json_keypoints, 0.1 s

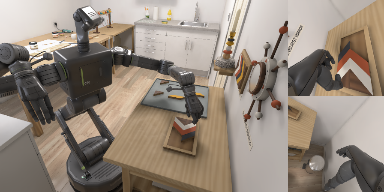R 333 -340 258, 0 0 -100, 100 0 0, 96, tips 15 -12 123, 21 106 124, 4 106 125, -13 107 122, -28 104 102. L 631 245 61, 7 13 -99, -84 54 1, 21, tips 17 -22 107, 17 -72 108, 7 -44 74, -10 -42 64, -22 -39 58. Base. Camera 964 -464 663, -59 61 -53, 71 71 2
{"right": {"points": [333.0, -340.4, 377.7, 274.8, -340.4, 257.8, 390.8, -340.4, 257.6], "thumb": [15.0, -12.0, 123.1], "index": [21.1, 105.6, 124.2], "middle": [4.0, 106.3, 125.3], "ring": [-12.5, 106.7, 121.6], "little": [-28.1, 104.4, 102.2]}, "left": {"points": [622.3, 229.2, 179.9, 613.3, 255.7, 61.4, 648.1, 233.7, 61.1], "thumb": [16.7, -21.8, 106.8], "index": [16.6, -72.1, 107.9], "middle": [6.5, -43.8, 74.0], "ring": [-10.2, -41.7, 64.1], "little": [-21.8, -39.4, 57.9]}, "base": [0.0, 0.0, 0.000]}

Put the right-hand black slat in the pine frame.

{"right": {"points": [333.1, -340.3, 377.7, 274.9, -340.3, 257.8, 390.9, -340.3, 257.5]}, "left": {"points": [594.8, 284.5, 179.9, 590.4, 312.1, 61.4, 620.9, 284.7, 61.0], "thumb": [16.7, -22.0, 106.9], "index": [16.6, -72.2, 107.8], "middle": [6.6, -44.0, 73.5], "ring": [-10.2, -40.7, 65.2], "little": [-21.6, -39.4, 58.6]}, "base": [-0.1, -0.3, 0.000]}
